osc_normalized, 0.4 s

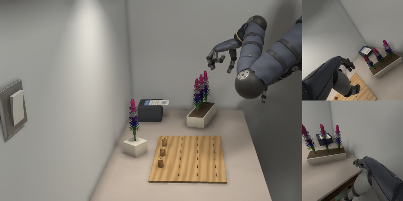R 335 -147 104, 34 37 -86, 78 -63 3, 96, tips 15 -12 123, 21 106 124, 4 106 125, -13 107 122, -28 104 102. L 440 75 286, 18 -2 -98, -98 7 -18, 50, tips 15 -14 124, 24 -79 125, 7 -79 125, -10 -40 66, -22 -39 60. Camera 115 1602 652, 36 -88 -30, -93 -37 -5

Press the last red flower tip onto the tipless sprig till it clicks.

done
